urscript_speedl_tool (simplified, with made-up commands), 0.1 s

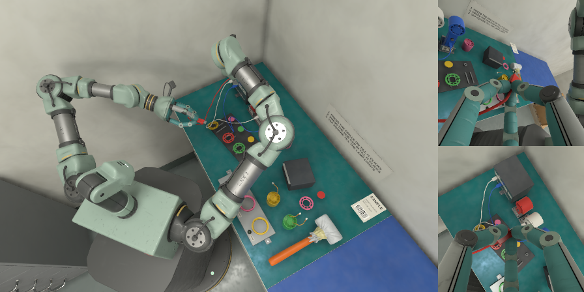R 12 718 693, 13 86 49, 84 17 -52, 8, tips 0 -14 146, 8 5 145, -11 7 146. L -154 752 513, 91 33 -25, 25 -92 -30, 2, tips 0 9 146, 7 -5 146, -8 -5 147. Base. Camera 1116, -7 88 46, 100 8 0

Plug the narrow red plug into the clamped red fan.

right: speedl(in_tool([0.001, -0.002, 0.004, 0.00, 0.00, 0.00]), a=5)
right: rq_move(255)
right: set_thumb([0.000, 0.000, 0.000])
right: set_index([0.000, 0.000, 0.000])
right: set_middle([0.000, 0.000, 0.000])
left: speedl(in_tool([0.000, 0.000, 0.000, 0.00, 0.00, 0.00]), a=5)
left: rq_move(255)
left: set_thumb([0.000, 0.000, 0.000])
left: set_index([0.000, 0.000, 0.000])
left: set_middle([0.000, 0.000, 0.000])
set_base([0.016, 0.054, -0.46])
